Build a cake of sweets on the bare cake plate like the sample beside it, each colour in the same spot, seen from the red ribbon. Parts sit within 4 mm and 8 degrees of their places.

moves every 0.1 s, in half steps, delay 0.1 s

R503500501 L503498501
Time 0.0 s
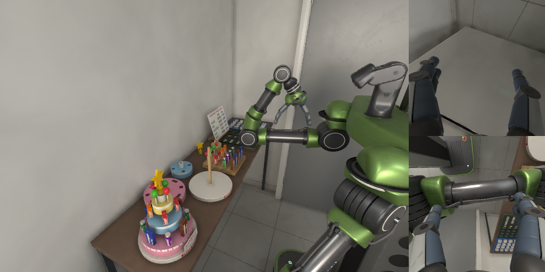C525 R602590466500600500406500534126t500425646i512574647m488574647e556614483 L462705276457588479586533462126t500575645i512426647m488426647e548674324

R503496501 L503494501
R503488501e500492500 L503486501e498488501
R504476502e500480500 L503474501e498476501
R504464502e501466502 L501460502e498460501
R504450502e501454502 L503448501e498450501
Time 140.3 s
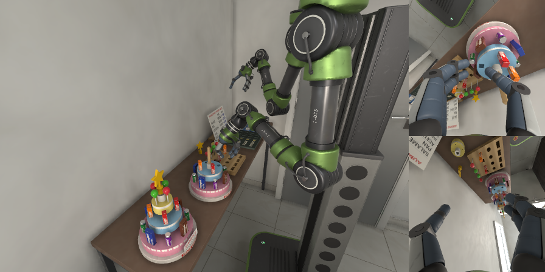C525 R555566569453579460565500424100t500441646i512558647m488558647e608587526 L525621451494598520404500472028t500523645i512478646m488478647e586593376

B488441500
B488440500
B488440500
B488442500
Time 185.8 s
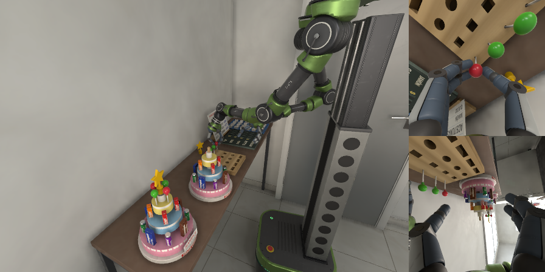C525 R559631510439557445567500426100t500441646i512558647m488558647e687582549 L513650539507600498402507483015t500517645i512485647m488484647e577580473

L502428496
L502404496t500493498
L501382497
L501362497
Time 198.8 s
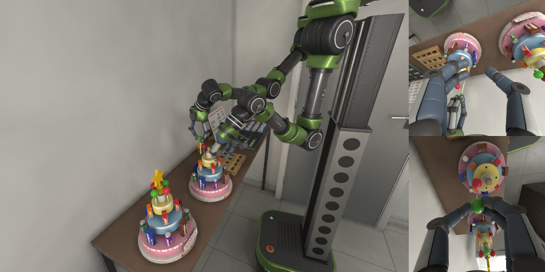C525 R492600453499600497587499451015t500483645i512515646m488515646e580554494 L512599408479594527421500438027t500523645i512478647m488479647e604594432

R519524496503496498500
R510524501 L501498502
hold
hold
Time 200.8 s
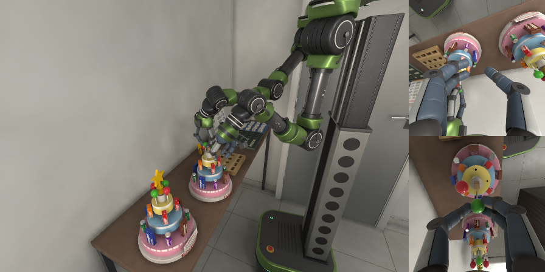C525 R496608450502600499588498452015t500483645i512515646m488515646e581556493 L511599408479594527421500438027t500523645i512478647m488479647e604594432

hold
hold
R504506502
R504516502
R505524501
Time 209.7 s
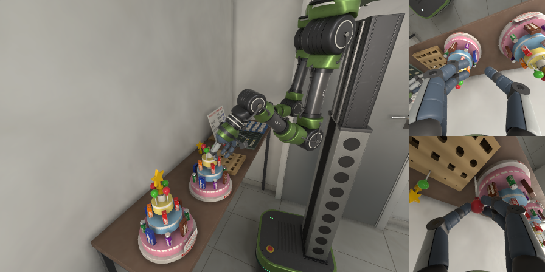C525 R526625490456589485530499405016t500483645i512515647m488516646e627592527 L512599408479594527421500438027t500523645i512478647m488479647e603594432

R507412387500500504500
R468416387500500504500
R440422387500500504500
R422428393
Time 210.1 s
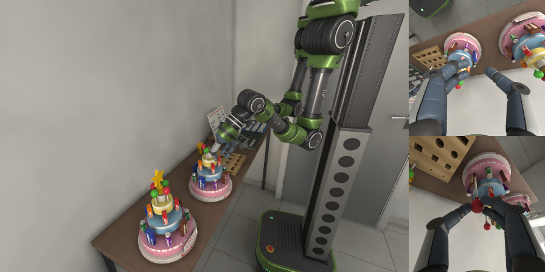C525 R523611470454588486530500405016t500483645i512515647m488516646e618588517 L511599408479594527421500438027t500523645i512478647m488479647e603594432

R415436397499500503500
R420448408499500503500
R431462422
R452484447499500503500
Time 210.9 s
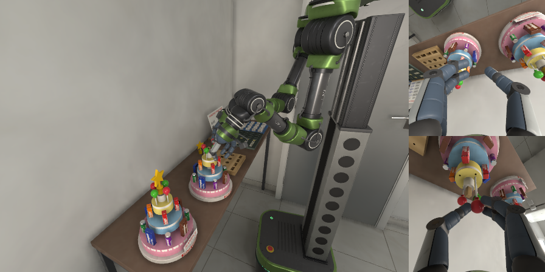C525 R507604453452587486530501405016t500483645i512515647m488516646e602576500 L511599408479594527421500438027t500523645i512478647m488479647e604594432

hold
hold
R502504503496500500500
R502510503
R503514505496500500500
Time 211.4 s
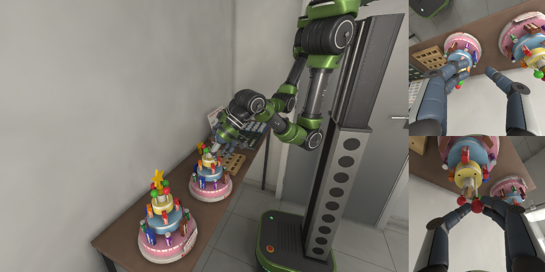C525 R507604453452586485530500405016t500483645i512515647m488516646e602576501 L511599408479594527421500438027t500523645i512478647m488479647e603594432

R502516503
R504516502
R503514501
R503510501
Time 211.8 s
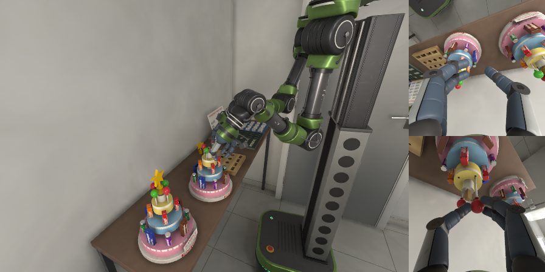C525 R507607453452586484530499405016t500483645i512515647m488516646e603577502 L511599408479594527421500438027t500523645i512478647m488479647e603594432

hold
hold
hold
R504498502
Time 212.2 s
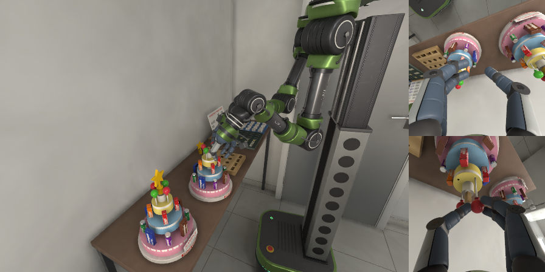C525 R507608453452586484530499405016t500483645i512515647m488516646e603577502 L511599408479594527421500438027t500523645i512478647m488479647e603594432

hold
hold
hold
hold
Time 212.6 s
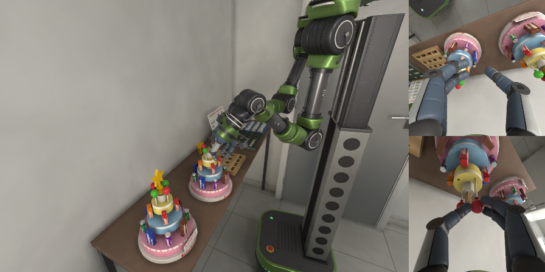C525 R507608453452586484530499405016t500483645i512515647m488516646e603577502 L511599408479594527421500438027t500523645i512478647m488479647e603594432

R503508501
R503516501
R504524502
R504526502
R504526502
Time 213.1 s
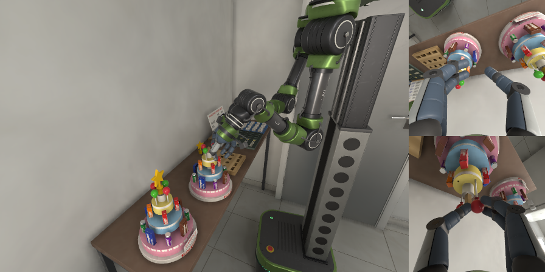C525 R507611453452586484530499405016t500483645i512515647m488516646e603578502 L511599408479594527421500438027t500523645i512478647m488479647e603594432

R503524501
R503516501
hold
hold
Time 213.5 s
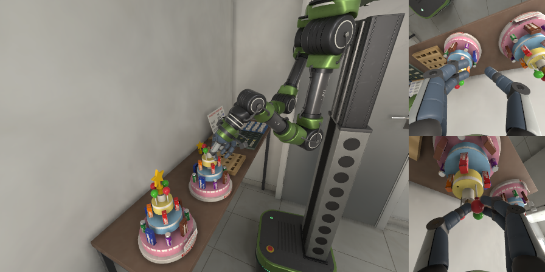C525 R507614453452586484530499405016t500483644i512515647m488516646e604578502 L511599408479594527421500438027t500523645i512478647m488479647e603594432

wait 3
R501500502
hold
hold
R503500501
hold
hold
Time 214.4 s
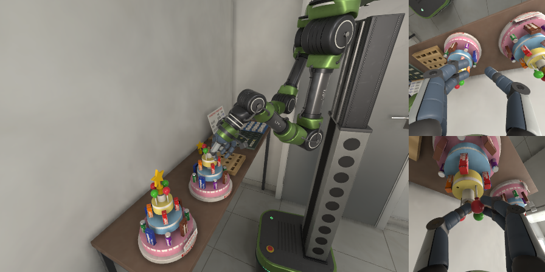C525 R507615453452586484530499405016t500483644i512515647m488516646e604578502 L511599408479594527421500438027t500523645i512478647m488479647e603594432

Rt500503499i500496498m500496498
R503498501t500500501i500499500m500499500
R503496501t500499500i500502500m500502500
R503492501t500498500i500503500m500503500
R501478502t500497499i500504500m500504500
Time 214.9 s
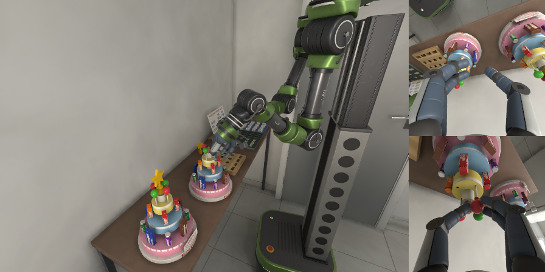C525 R507615453452586484530499405019t500481645i512516647m488517647e604578502 L511599408479594527421500438027t500523645i512478647m488479647e603594432

R502464503t500496500i500504500m500504500
R506456506t500497500i500505500m500504500
R512462516501498497500i500504500
R524478537501496495500t500499501
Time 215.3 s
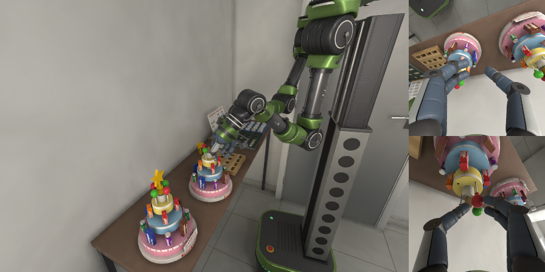C525 R508610453452586484530499405027t500477645i512521647m488522646e603578502 L511599408479594527421500438027t500523645i512478647m488479647e603594432

R538498561502494492500t500499501
R554518587505492488500
R565534606505492485500
R569546620506490483500
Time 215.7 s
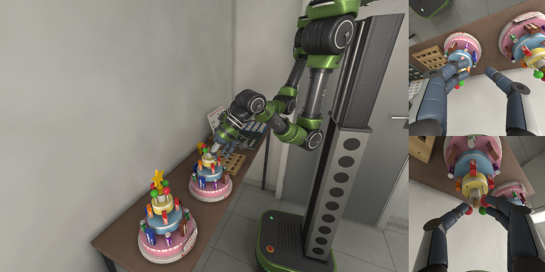C525 R513610463457589484533499406029t500476646i512523647m488523646e609583510 L511599408479594527421500438027t500523645i512478647m488479647e603594432

R567552625508490482500
R553556629507490480500
R536558632507490480500
R513558636507488480500
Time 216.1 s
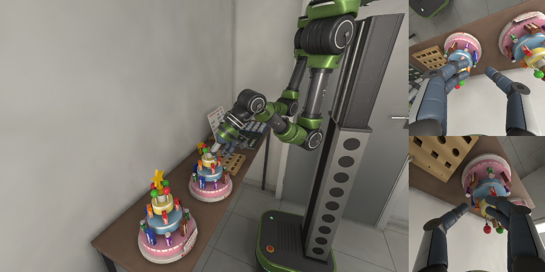C525 R523619485468594485539498408029t500476646i512523647m488523646e618589522 L512599408479594527421500438027t500523645i512478647m488479647e603594432

R496558638508488482500
R473558635508488482500
R456558630508490482500
R443556627508490482500
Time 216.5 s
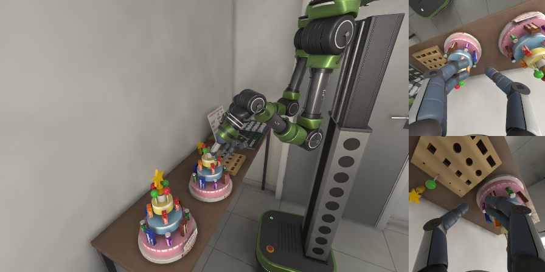C525 R521628503478597486544497410029t500476646i512523647m488523646e619590528 L511599408479594527421500438027t500523645i512478647m488479647e603594432

R435556622508490482500
R440556610507492484500
R448554596506492487500
R465550567
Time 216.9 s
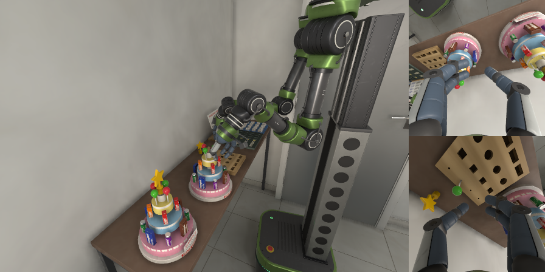C525 R512637521489599489548496412029t500476646i512523647m488523646e610588531 L511599408479594527421500438027t500523645i512478647m488479647e603594432

R481542542
R493528520
hold
hold
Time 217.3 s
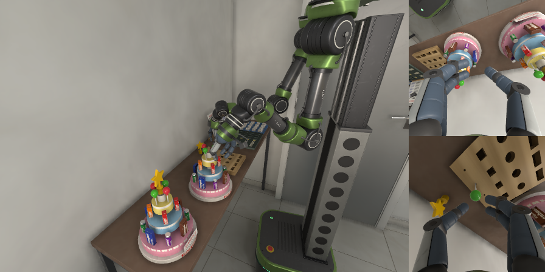C525 R508643528492599490549495413029t500476646i512523647m488523646e607587532 L511599408479594527421500438027t500523645i512478647m488479647e603594432

R503500501500500500500
hold
hold
R500514500
R500528500499500498500
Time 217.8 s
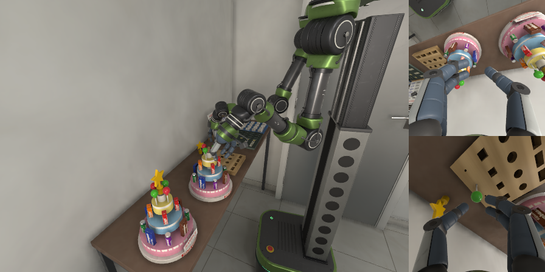C525 R508644528492599490550495413029t500476646i512523647m488523646e607587532 L511599408479594527421500438027t500523645i512478647m488479647e603594432

R501538502
R501538502501500497500
R503534501
R503528501
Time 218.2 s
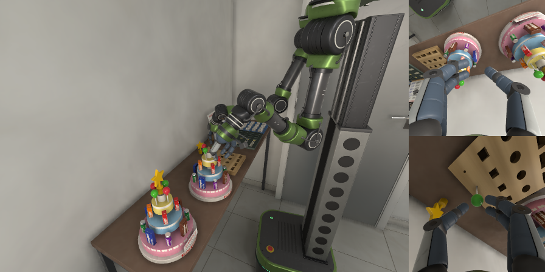C525 R508649528493599490549495413029t500476646i512523647m488523646e606586532 L511599408479594527421500438027t500523645i512478647m488479647e603594432

R503518501
hold
hold
R503500501
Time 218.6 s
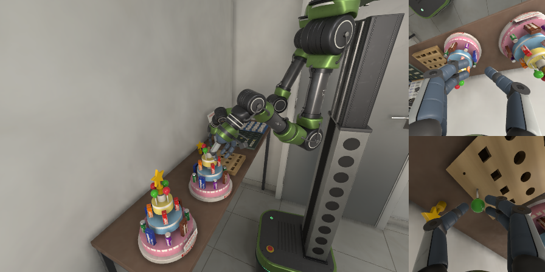C525 R508652528493599490549495413029t500476646i512523647m488523646e605586531 L511599408479594527421500438027t500523645i512478647m488479647e603594432

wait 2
Rt500505500i500495500m500495500
hold
Rt500505500i500495500
Rt500506500i500495500m500495500
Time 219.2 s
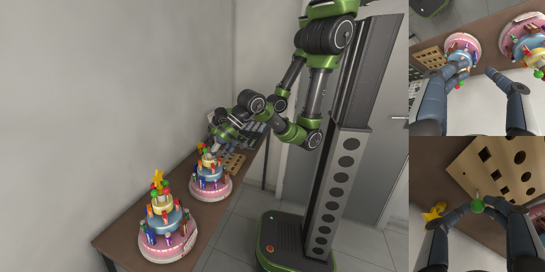C525 R508652528493599490549495413021t500481646i512518647m488518646e605586531 L511599408479594527421500438027t500523645i512478647m488479647e603594432

Rt500505500i500495500m500495500
Rt500501500i500499500
Rt500502499i500498499m500499500
Rt500506498i500495498m500498499
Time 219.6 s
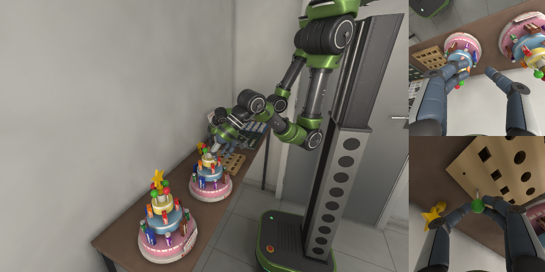C525 R508652528493599490549495413018t500482646i512518647m488516647e605586531 L511599408479594527421500438027t500523645i512478647m488479647e603594432

Rt500511496i500492497m500495498
Rt500512495i500491497m500493497
R503490501
R503472501t500510496
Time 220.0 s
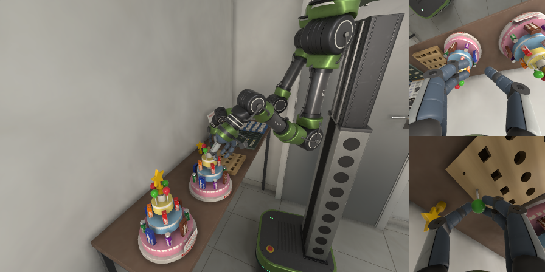C525 R508652528493599490549495413015t500485645i512517647m488516646e605586531 L511599408479594527421500438027t500523645i512478647m488479647e603594432

R502456499i500490497
R501446495498498501500t500509497
R502440476498492501500
R501432451499484503500
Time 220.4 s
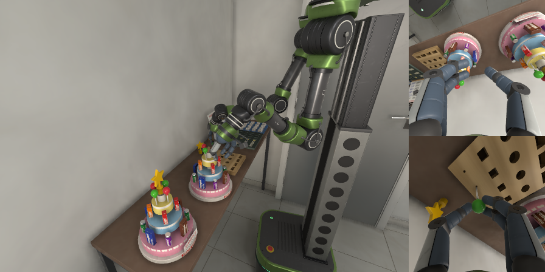C525 R508645527493599490550495414015t500484645i512517647m488516646e606586531 L511599408479594527421500438027t500523645i512478647m488479647e603594432

R500422421499476503500
R498416399499470503500
R498412383499466503500
R499412377498464504500
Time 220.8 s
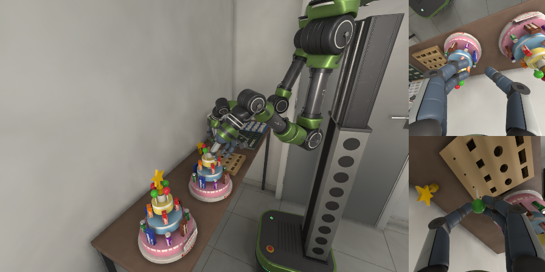C525 R507633513493599489562495422015t500484645i512517647m488516646e606586528 L511599408479594527421500438027t500523645i512478647m488479647e603594432

R500412374499464505500
R499412373499462505500
R499414373498462504500
R498414371498462504500
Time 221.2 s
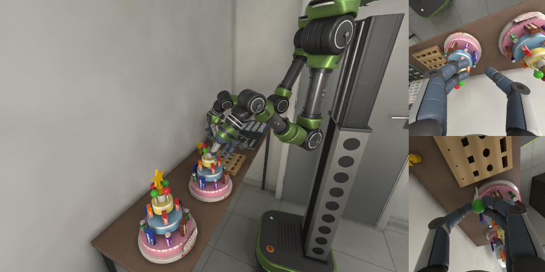C525 R507620493493599487577497436015t500484645i512517647m488516646e602583521 L511599408479594527421500438027t500523645i512478647m488479647e603594432

R498414371498462504500
R498416371498462504500
R499426380498464504500
R501442395498468504500
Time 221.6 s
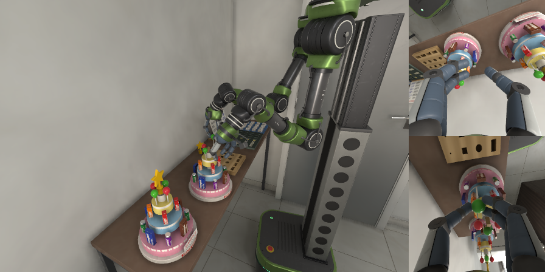C525 R506606471494599485589498455015t500484645i512517647m488516646e597578513 L511599408479594527421500438027t500523645i512478647m488479647e603594432

R501464420498476504500
R503488450
R503502473499492503500
hold
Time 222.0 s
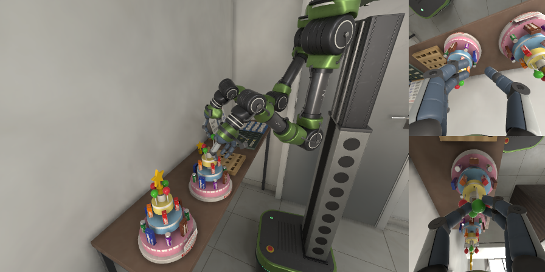C525 R506603463494598484593499462015t500484645i512517647m488516646e595576508 L511599408479594527421500438027t500523645i512478647m488479647e604594432

hold
hold
hold
R498502504502500496500
R490504506503500493500
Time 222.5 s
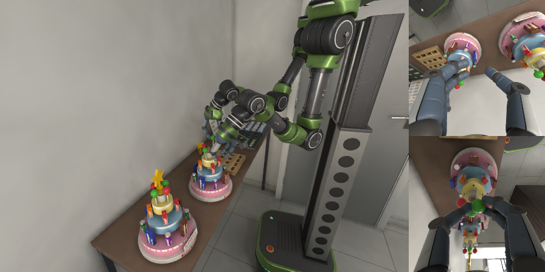C525 R506604462494598484593500463015t500484645i512517647m488516646e595576508 L511599408479594527421500438027t500523645i512478647m488479647e604594432

R487508505504500491500
R487510505505500492500
R493510504
R498510504
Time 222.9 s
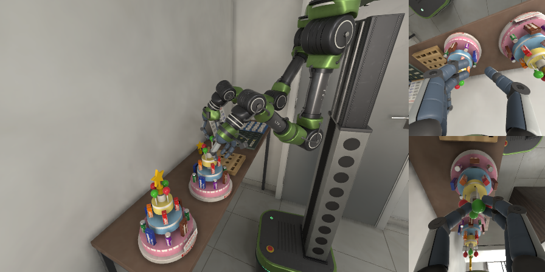C525 R503605463498599486593496463015t500484645i512517647m488516646e592573507 L511599408479594527421500438027t500523645i512478647m488479647e603594432

R501510502
R503510501
hold
hold
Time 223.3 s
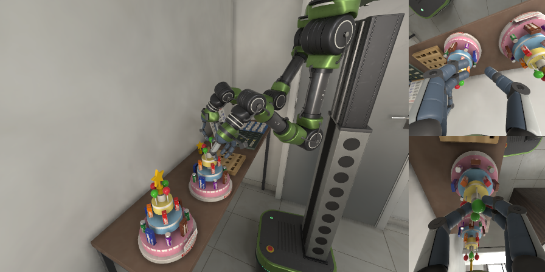C525 R503607463499599487593496463015t500484645i512517647m488516646e592573507 L512599408479594527421500438027t500523645i512478647m488479647e604594432

hold
hold
hold
hold
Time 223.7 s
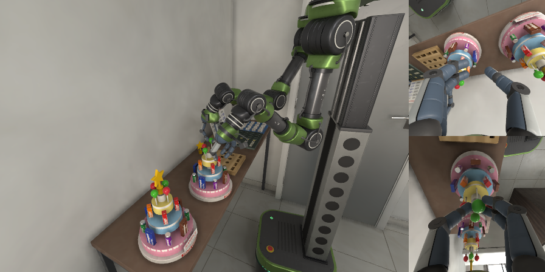C525 R503608463499599487593496463015t500484645i512517647m488516646e592573507 L511599408479594527421500438027t500523645i512478647m488479647e604594432

R504508502
R504516502
R504526502
R503526501
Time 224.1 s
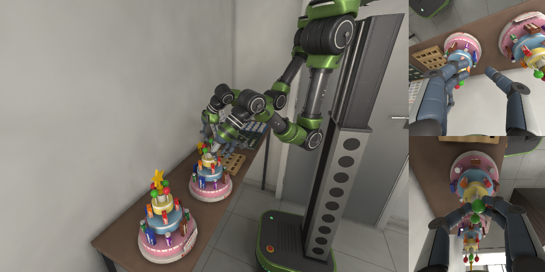C525 R503610463499599487593496463015t500484645i512517647m488516646e593574507 L511599408479594527421500438027t500523645i512478647m488479647e604594432

R503526501
R503524501
hold
R504508502
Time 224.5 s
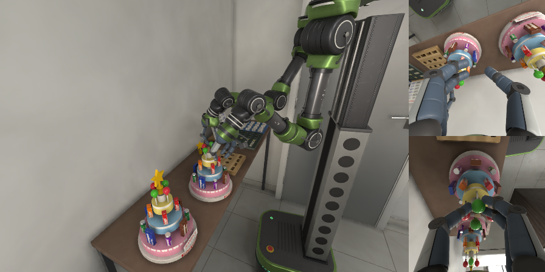C525 R503614463499599487593496463015t500484645i512517647m488516646e593574508 L511599408479594527421500438027t500523645i512478647m488479647e604594432

hold
hold
hold
Rt500506498i500492497m500494498
R503496501t500502499i500497499m500498499
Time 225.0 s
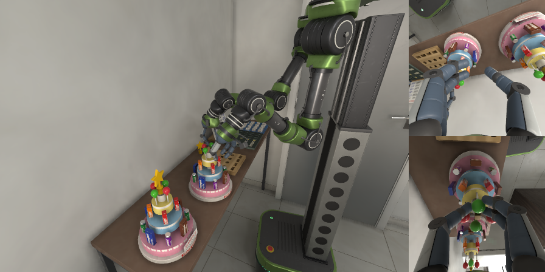C525 R503614463499599487593496463015t500484645i512517647m488516646e594574508 L511599408479594527421500438027t500523645i512478647m488479647e604594432

Rt500499500i500501500m500501500
R503492501t500498500i500502500m500502500
R503476501t500497500i500504500m500504500
R502460503t500496500i500504500m500505500
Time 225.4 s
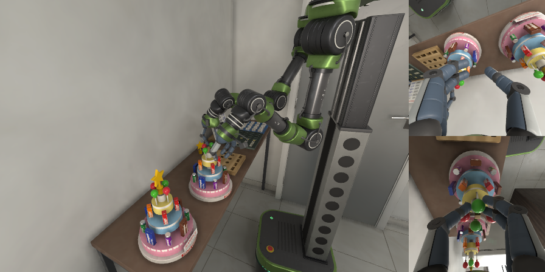C525 R503613463499599487593496463020t500482645i512519647m488518646e593574508 L511599408479594527421500438027t500523645i512478647m488479647e604594432

R503452510500502500500m500504500
R503458521500504500500t500497500m500502500
R506478550499510503500
R506504578501514506500i500500499
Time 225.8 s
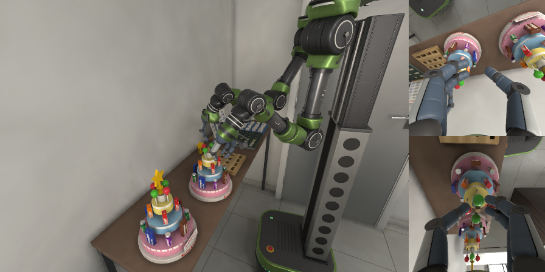C525 R503607465498599486592497461027t500478646i512522647m488521646e593574508 L511599408479594527421500438027t500523645i512478647m488479647e604594432

R509528609501520509500
R509542629502524511500i500499500
R509552641500526512500
R506556643502526511500
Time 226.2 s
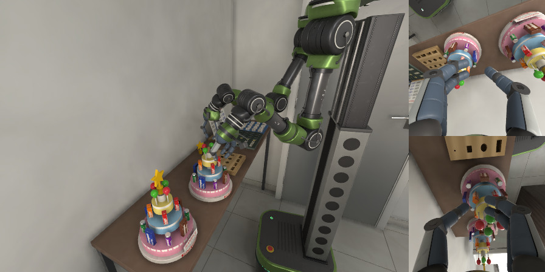C525 R504612483491599487587501451027t500478646i512522647m488521646e600581517 L511599408479594527421500438027t500523645i512478647m488479647e604594432

R500558644502526511500
R491558642502528511500
R481558641502528511500
R473558642503528512500
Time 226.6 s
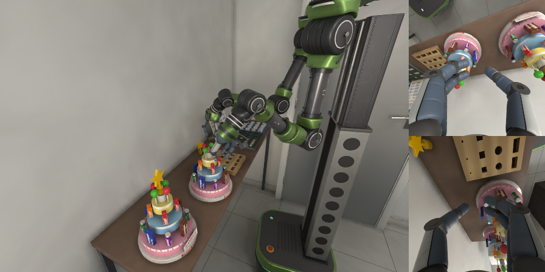C525 R502622506484598489579506439027t500477646i512521647m488521646e606586526 L511599408479594527421500438027t500523645i512478647m488479647e603594432

R462558639503528512500
R455558636501528513500
R447556634501528513500
R445556630500526512500
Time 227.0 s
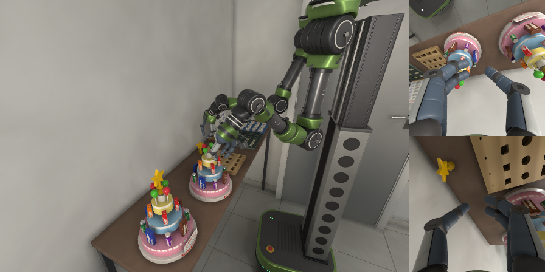C525 R494632529476597493567511426027t500477646i512521647m488521646e605586531 L511599408479594527421500438027t500523645i512478647m488479647e603594432

R447558622502524511500
R452558607502522511500
R466556576502516508500
R481550546
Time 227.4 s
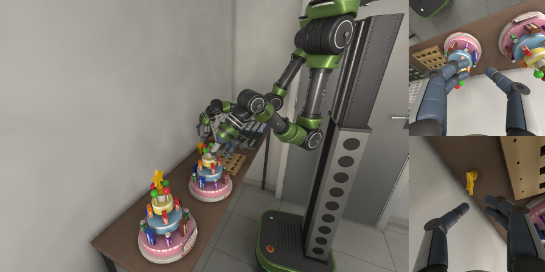C525 R486640544471596496558514420027t500477646i512521647m488521646e599583536 L511599408479594527421500438027t500523645i512478647m488479647e603594432

R493534523
hold
hold
hold
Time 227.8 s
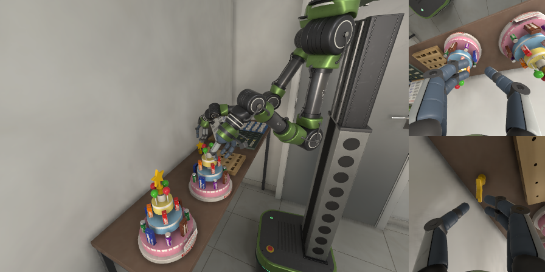C525 R485644547470595497557515419027t500477646i512521647m488521646e598582536 L511599408479594527421500438027t500523645i512478647m488479647e604594432

R503500501
hold
R503502501t500501500i500499500
R503518501m500499500
R502538499
R502554499
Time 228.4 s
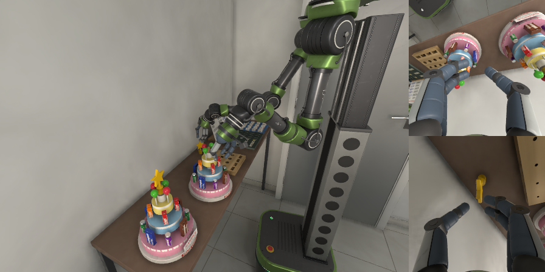C525 R485646547470595497557515419025t500478645i512521647m488521646e597582536 L511599408479594527421500438027t500523645i512478647m488479647e603594432

R502560499
R503554501
R503542501
R503526501
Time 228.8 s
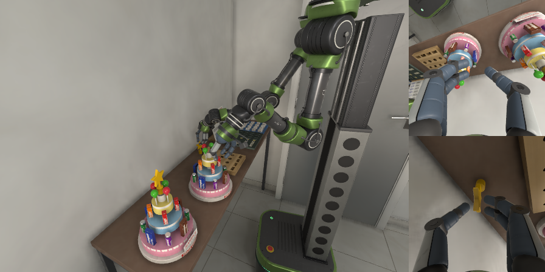C525 R485655547470596497557515419025t500478645i512520647m488520646e595581536 L511599408479594527421500438027t500523645i512478647m488479647e603594432

hold
hold
hold
hold
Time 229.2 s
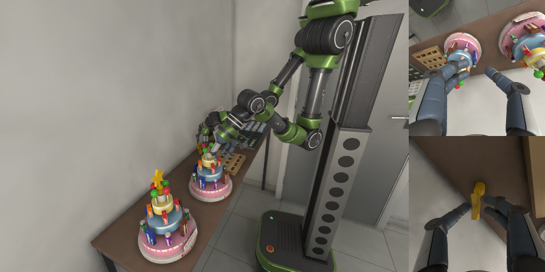C525 R485658547470595497557515419025t500478645i512520647m488520646e594580536 L511599408479594527421500438027t500523645i512478647m488479647e603594432

Rt500504500i500495500m500496500
Rt500505500i500494500
Rt500505500i500494500m500496500
Rt500505500i500494500m500496500
Rt500505500i500494500m500496500
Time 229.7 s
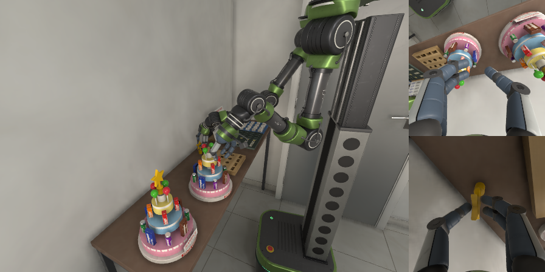C525 R485658547470595497557515419015t500483645i512515647m488516646e594580536 L511599408479594527421500438027t500523645i512478647m488479647e603594432

Rt500505500i500494500m500496500
Rt500505500i500494499m500496500
Rt500500499i500499499m500495500
Rt500503498i500497498m500499499
